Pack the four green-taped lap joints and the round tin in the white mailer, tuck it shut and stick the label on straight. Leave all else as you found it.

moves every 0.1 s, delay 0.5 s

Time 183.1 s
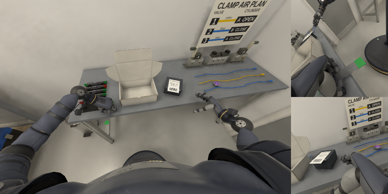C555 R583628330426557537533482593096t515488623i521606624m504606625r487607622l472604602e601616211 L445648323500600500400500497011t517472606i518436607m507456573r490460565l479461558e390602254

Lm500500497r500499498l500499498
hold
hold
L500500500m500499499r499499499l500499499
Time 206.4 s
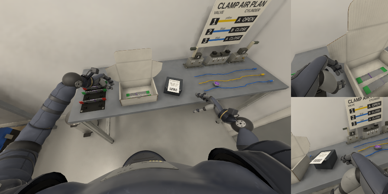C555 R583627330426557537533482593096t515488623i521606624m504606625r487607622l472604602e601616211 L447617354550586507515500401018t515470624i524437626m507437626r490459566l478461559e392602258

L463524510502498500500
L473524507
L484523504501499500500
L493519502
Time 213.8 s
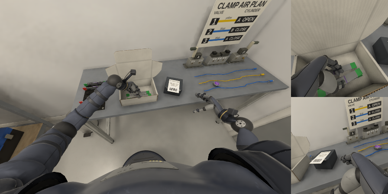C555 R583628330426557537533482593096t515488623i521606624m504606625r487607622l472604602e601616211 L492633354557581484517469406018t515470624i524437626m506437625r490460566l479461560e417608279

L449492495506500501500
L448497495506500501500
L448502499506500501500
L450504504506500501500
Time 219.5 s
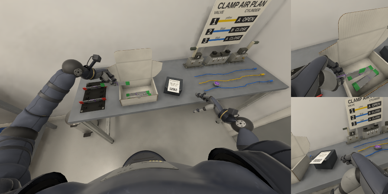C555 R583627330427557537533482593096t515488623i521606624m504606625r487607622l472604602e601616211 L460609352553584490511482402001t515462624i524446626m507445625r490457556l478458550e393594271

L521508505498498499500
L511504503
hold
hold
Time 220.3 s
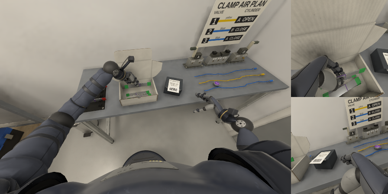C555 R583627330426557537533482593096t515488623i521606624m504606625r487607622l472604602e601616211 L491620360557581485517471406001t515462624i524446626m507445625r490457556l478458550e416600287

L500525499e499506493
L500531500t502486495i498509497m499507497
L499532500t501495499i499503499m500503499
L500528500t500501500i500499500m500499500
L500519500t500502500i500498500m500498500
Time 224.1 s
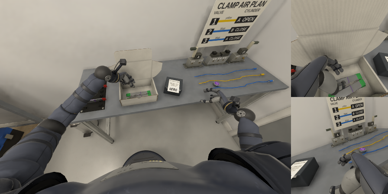C555 R605631347437561549553487584067t515507625i524587625m506590625r490540565l479539559e606618224 L483615358561580497520481404024t515472624i524433626m507434625r490460566l479461560e408601280

R544499534496515499500 L475457505503499496500
R543499534496516499500 L475457509504499497500
R535500530496517498500 L475457512504499497500
R526500525495516498500 L477459515505499497500
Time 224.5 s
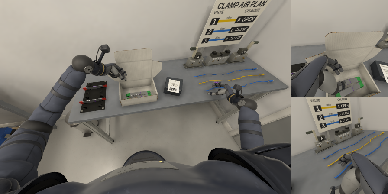C555 R624632362449565556568490573070t515504624i524589625m506589625r490540566l479539560e609618239 L473596355566575501522482404024t515473624i524433626m507434625r490460566l479461560e400596277

R513501515497511499500 L483467521506501500500
L492477527507503502500
L501489528507503504500
L506499524506503504500
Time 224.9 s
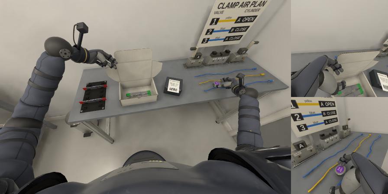C555 R643631377463569562582492557070t515504624i524589625m506589625r490540566l479539560e611615257 L462577358569572506522487403024t515473624i524433626m507434625r490460566l479461560e395589278

L505502514
L502501504501500501500
hold
hold
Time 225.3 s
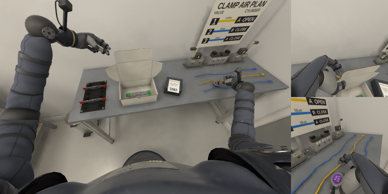C555 R648632382471571564588493547070t515504624i524589625m506589625r490540566l479539560e608615267 L457565368569571511520495402024t515473624i524433626m507434625r490460566l479461560e396582283

L500500500
hold
R500501501
R499504501
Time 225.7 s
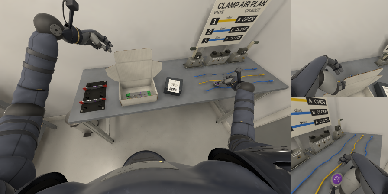C555 R648632382472572564588493547070t515504624i524589625m506589625r490540566l479539560e608615267 L458565373567573512518500402024t515473624i524433626m507434625r490460566l479461560e399580287

R499509503
R499515505
R499518505t500506500i500495500m501495500
R498519504
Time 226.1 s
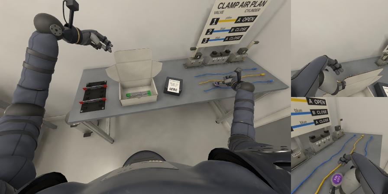C555 R648632382472571564588493547070t515504624i524589625m506589625r490540566l479539560e608615267 L458565373567573512518500402024t515473624i524433626m507434625r490460566l479461560e399580287

R499515502t500505500i500495500m500495500
R499510501t500504500i500498500m500498500l500500499
R500505500t500512499i500494500m500494499r500500498l500500498
Rt500503500i500498500m500498500r499500500l501500500
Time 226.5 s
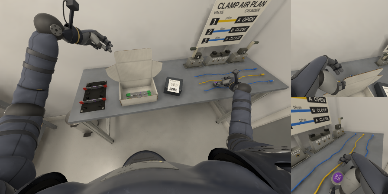C555 R648637384472571564588493547070t515504624i524589625m506589625r490540566l479539560e607615268 L458565373567573512518500402024t515473624i524433626m507434625r490460566l479461560e399580287

Rt500497500i500501500r500500501
Ri500502500m500502500r500500501l500500501
hold
Rt500505500i500495500m500495500
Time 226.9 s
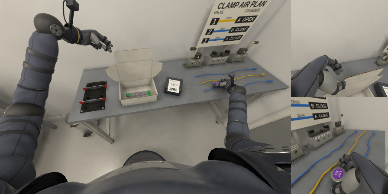C555 R647642385472571564588493547057t515512624i524583625m506583625r490540566l478539559e605616269 L458565373567573512518500402024t515473624i524433626m507434625r490460566l479461560e399580287

Rm500495500
Rt500506500i500495500m500495500
Rt500504500i500495500m500495500
Rt500499500i500495500m500501500
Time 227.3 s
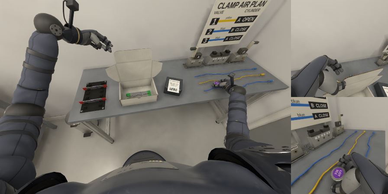C555 R648643385472571564588493547055t515512624i524582625m506582625r490540566l479539560e605616269 L458565373567573512518500402024t515473624i524433626m507434625r490460566l479461560e399580287

Ri500495500m500501500
Rt500506499i500498499m500497499r500500499l501500499
Rt501515498i499496499m500493499r500500497l501500497
Rt501520497i499494499m500491498
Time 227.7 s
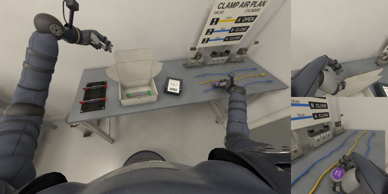C555 R648642385472571564588493547046t515516624i524576625m506578625r490540566l478539560e605616269 L458565373567573512518500402024t515473624i524433626m507434625r490460566l479461560e399580287

Rt501518497i499493499r500500497l501500497
R500497500i499492499m500490498r500500497l501500497
R500492500t501517497r500500497
R495484500499499500500m500489497r500500497l500500498
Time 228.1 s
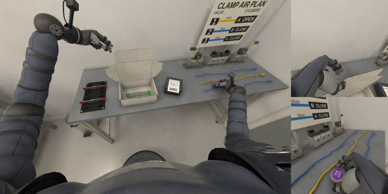C555 R648642385472571564588493547045t515516624i524574625m506577625r490540566l479539559e605616269 L458565373567573512518500402024t515473624i524433626m507434625r490460566l479461560e399580287

R487478499499497500500i499497499m500488496r500500497l500500498
R475476499500493500500
R461479500500490500500r500501498l500501498
R451483501500488500500
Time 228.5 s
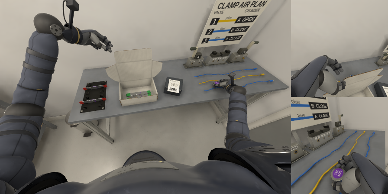C555 R648642385472571564588493547040t516519624i524570625m506578626r490540561l479539555e605616269 L458565373567573512518500402024t515473624i524433626m507434625r490460566l479461560e399580287

R447484501500487500500
R448484500500486500500t500517497m500488497r499501499l500501499
R447485499500486501500
R447486498500486501500
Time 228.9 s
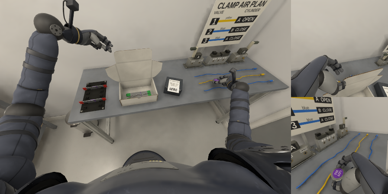C555 R640633384468572561585493553040t516519624i523570625m506577625r491540558l479539553e606616268 L458565373567573512518500402024t515473624i524433626m507434625r490460566l479461560e399580287

R447487497500486501500r500501499l500501500
R447489496500486500500
R447491495500486500500
R446492493500487501500
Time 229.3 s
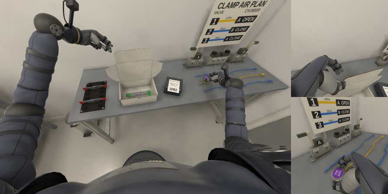C555 R617626384457572554573493568040t516519624i523570625m506577625r490541557l479541551e604618266 L458565373567573512518500402024t515473624i524433626m507434625r490460566l479461560e399580287

R446494491500487501500
R446496489500486500500
R447496489500486500500
R446496489500486501500
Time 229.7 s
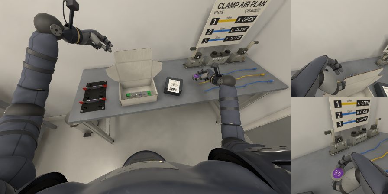C555 R594621382447572544559493581040t516519624i523570625m506577625r490542556l478542551e602619266 L458565373567573512518500402024t515473624i524433626m507434625r490460566l479461560e399580287

R446496489500486501500t499514497i500499500m500489497r500501500
R446496489500486500500t499512498i500500501m500490497
R446497489500487500500t499511498
R446497489500487500500t500513498i500499500m500489497
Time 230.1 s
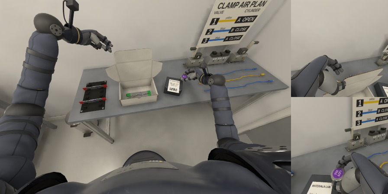C555 R571619377439572533542493591040t516519624i523570625m506577625r490542556l478542551e599621266 L458565373567573512518500402024t515473624i524433626m507434625r490460566l479461560e399580287

R446498488500487501500m500488497
R446500488500487501500t500514497i500498499
R446501488500487500500t500515497
R446502488500488500500
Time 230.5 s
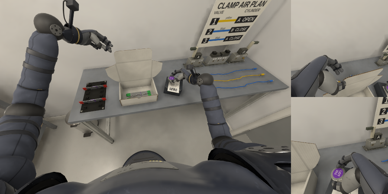C555 R548617372434572520523494597040t515519624i524570625m506578625r490543556l478542551e594622269 L458565373567573512518500402024t515473624i524433626m507434625r490460566l479461560e399580287

R446503488500488500500t500516497m500487497
R446505488500488500500
R446505488501488500500i499498500
R450505488501489500500m500487496
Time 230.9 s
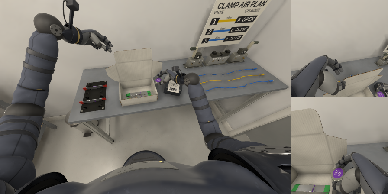C555 R524617367431572507504494600040t515519624i524570625m506578625r490543556l478542551e587623273 L458565373567573512518500402024t515473624i524433626m507434625r490460566l479461560e399580287

R455503489500490500500e487496513
R465503492500492500500e496493514
R478502495500495500500e497495509
R489501497e496499503
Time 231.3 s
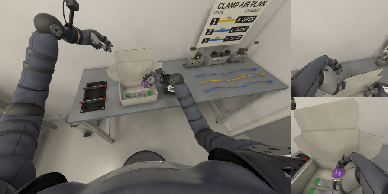C555 R501619361431572495486494599040t515519624i524570625m506578626r490543556l478542551e578624278 L458565373567573512518500402024t515473624i524433626m507434625r490460566l479461560e399580287

R496500498500499501500
hold
hold
hold
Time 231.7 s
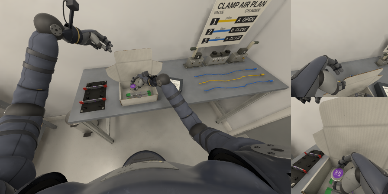C555 R484621356432572486473493596040t515519624i524570625m506578625r490543556l478542551e571622284 L458565373567573512518500402024t515473624i524433626m507434625r490460566l479461560e399580287

hold
R499504500
R498509499
R496517498e505501497
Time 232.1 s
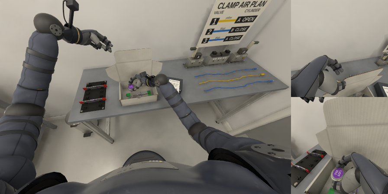C555 R482621356432572485471493596040t515519624i524570625m506578625r490543556l478542551e570622285 L458565373567573512518500402024t515473624i524433626m507434625r490460566l479461560e399580287

R495524498e509499499
R495527499e506501497
R496526499
R497521499
R498514499t501512498i500499500m500490498
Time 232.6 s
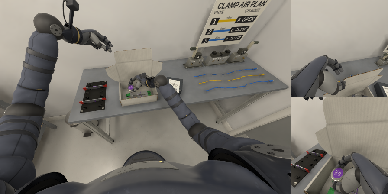C555 R481623356432572485472493596040t515519624i524570625m506578625r490543556l478542551e570622284 L458565373567573512518500402024t515473624i524433626m507434625r490460566l479461560e399580287

R499508499t500504499m500496499
R500504500t500499500i500501500m500501500
R501502500t500498500i500502500m500502500
Rt500497500i500504500m500503500
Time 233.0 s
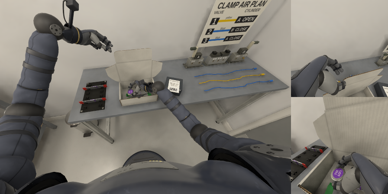C555 R479634355432572485471493596040t515519624i524570625m506578625r490543556l478542551e572623282 L458565373567573512518500402024t515473624i524433626m507434625r490460566l479461560e399580287

Rt500496500i500506500m500504500
R500500500t500494500i500510500m500505500r500500503l500500503
Rm500501500r500498506l500499504
Ri500505500r500499503l501498506
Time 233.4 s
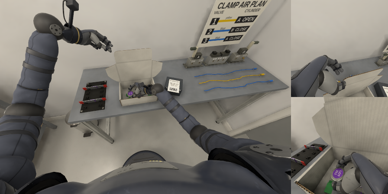C555 R479638355432572485472493596042t515518624i524570625m506579626r490543556l478542551e572624281 L458565373567573512518500402024t515473624i524433626m507434625r490460566l479461560e399580287

R500499500i500502500r500497504
R502493500r500499505l500500502
R507486501t500505500i500496500m500495499l500499503
R517480503t500513500i500488500m500488499
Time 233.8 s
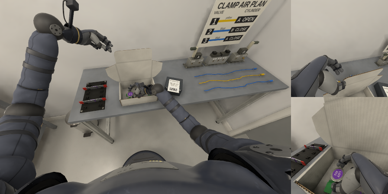C555 R479638355432572485472493596054t515513624i524579625m506584626r490543558l478542553e572624281 L458565373567573512518500402024t515473624i524433626m507434625r490460566l479461560e399580287

R527476505500501500500i500488500m500488500r500500501
R537474507500502500500t500511500i500489500m500489500
R544475508t500501500i500499500m500499500l500500499
R547476509500501500500t501507499i499497500m500497499r500500498l501501498
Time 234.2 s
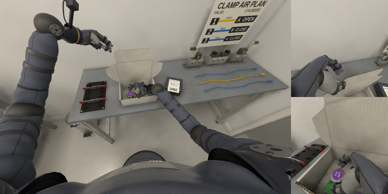C555 R480636355432572485472493596056t515511624i524582625m506583626r490540564l478540558e572624281 L458565373567573512518500402024t515473624i524433626m507434625r490460566l479461560e399580287

R548476510500502500500t500500499i499500500m500500501r499500500l501500500
R548477510500502500500t500505499i500496499m500496499r500500499l501500500
R547477510500502501500t499500501i501499500m500498500r500500501l500500501
R547478511500503502500t500503500i500498500m500498499
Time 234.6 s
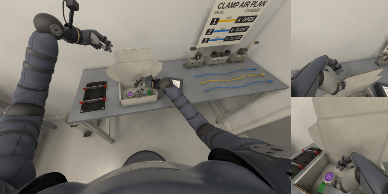C555 R492626358432572487474493596029t515525624i524568625m506568625r490540566l478539560e580621283 L458565373567573512518500402024t515473624i524433626m507434625r490460566l479461560e399580287

R547478513499504504500t500499501i500500501m500500501
R547480516498506506500
R546481518497507508500
R542482521496507510500
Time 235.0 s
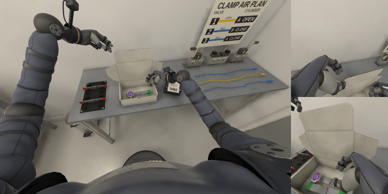C555 R513616362431572489476493597024t515528623i523566625m506567625r490540565l479539559e593616283 L458565373567573512518500402024t515473624i524433626m507434625r490460566l479461560e399580287

R534482525496507511500
R516483530496506512500
R499485532496505511500
R490489528496503508500
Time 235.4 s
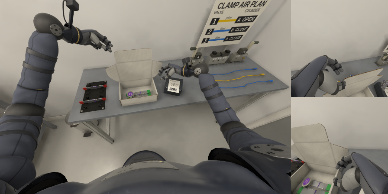C555 R532607368426567493484493598024t515527625i524566626m506566626r490540566l479539560e603610282 L458565373567573512518500402024t515473624i524433626m507434625r490460566l479461560e399580287

R489493520498502505500
R493496510499501503500
hold
hold
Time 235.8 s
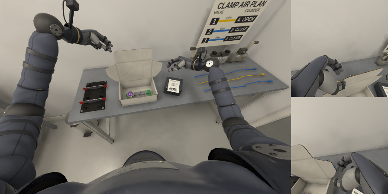C555 R543599380415553496494497600024t515527625i524566626m506566626r490540566l479539560e605607285 L458565373567573512518500402024t515473624i524433626m507434625r490460566l479461560e398580287

hold
R498500499 L501502500
R496501499 L503504500
R492502498 L507507501
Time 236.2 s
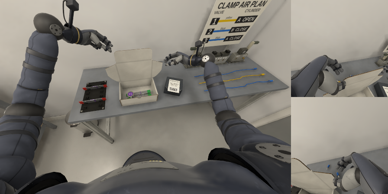C555 R539596387412547496496500600024t515527625i524566626m506566626r490540566l479539560e599606292 L458565373567573512518500402024t515473624i524433626m507434625r490460566l479461560e399580287

R488503498t500505500i500495500m500495500 L509509501t500496500i500505500m500504500
R486503498t500506499i500496499m500497499 L511511501t500495500i500506500m500505500
R486503498t501517495i499491497m500492497r500500498l500500498 L512512501
R487503497t500504499i500497499m500498499r500500499l501500500 L512512502t500493499i499504499m499503499r500500499l500499499
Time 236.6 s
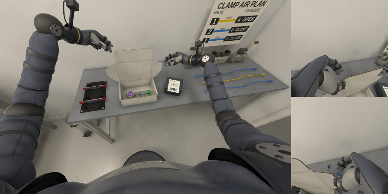C555 R539596387412547497496500600024t515527625i524566626m506566626r490540566l479539560e599606292 L458566373567573512518500402024t515473624i524433626m507434625r490460566l479461560e399580287

R488503497t501509497i499495499m500495498r500500498l500500499 L511512502t500499500i500501500m500501500r500500501
R491502498t499493503i501502502m500501502r500500501l500500501 L509510501
R494501499t500501500i500501500m500499500r500500501l500500499 L506507501t500499500i500503500m500503500
R497500500t501513496i499494498m499493498r500500498l500500498 L503502500t500497500i500505500m500505500l500500501
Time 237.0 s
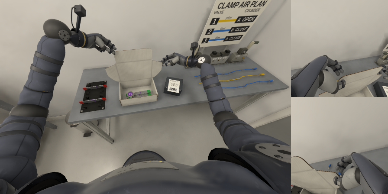C555 R534597386412547497496500600015t515532624i524562625m506562625r490540566l479539560e597607292 L462570373567573512518500402016t515469624i524438626m507438625r490460566l479461560e400582287

Rt504529486i498485494m499485493l501500497 L501500500t500496500i500505500m500505500r500500499e498498499
Rt504528485i498485494m499485493r500500497 Lt500497500i500505500m500505500
Rt504527485m499485492r500500497l501501498 Lt500497500i500506500m500505500
Rl501501498 Lt500497501m500505500
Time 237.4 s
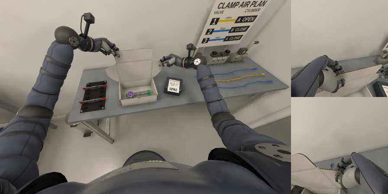C555 R529598385412547496496500600007t515537623i523559625m506559624r490540565l479539559e595608292 L467574374567573512518500402012t515466624i524440626m507439625r490460567l478460559e402585287

Rm501485492r500500497l500500498 Lt499500500i499502499m500501499
Rt505528485l500500498 Lt501486494i497508496m499506496r500500499l501500498
Rr500501497l500500498 Lt503472486i496514493m498512492r500500497
Lt505465481i495518491m498516490l501500497
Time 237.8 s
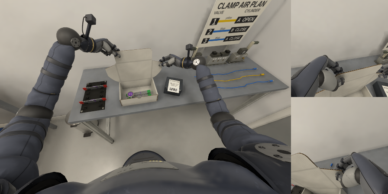C555 R529599385412547497496500600000t515543622i524555624m505556624r490540562l479539556e595609292 L467575374567573512518500402002t515462624i524446626m506445626r490460566l478460560e402585287

Ri497487494l500501498 L500500499501500500500r500500497
Rt505527485m502484492r499501499 L500500497504500501500m500516491r500500497l500500498
L501500495509500502500r500500497l500500498
L502501491515500503500r500500497l500500498
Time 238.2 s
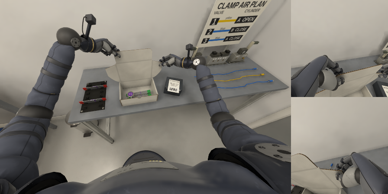C555 R529598385412547497496500600000t514543622i524554624m503556624r490540559l479540553e595609292 L467575374567573512518500402000t515461624i523448625m506447625r490460565l479460559e402585287

Rm498485492r500501499l500501500 L502502488521500503500r500500497l501499498
L502504486525500504500
L503505486526500504500i493519491m498514492r500499498l500499498
Rt506528484m504484490r500501499 L503507487525500505500
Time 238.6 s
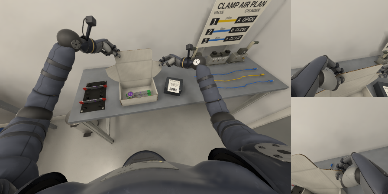C555 R529599385412547497496500600000t515543622i524554624m506556624r490541557l478541551e595609292 L467575374566573515518504402000t516460624i526449625m507448624r490460561l479460556e402586286

L502510488525501505500
L502513488525501505500t502470483i494523488m500515491r499499499l500499498
L501515489525500505500
L501518491525499505500
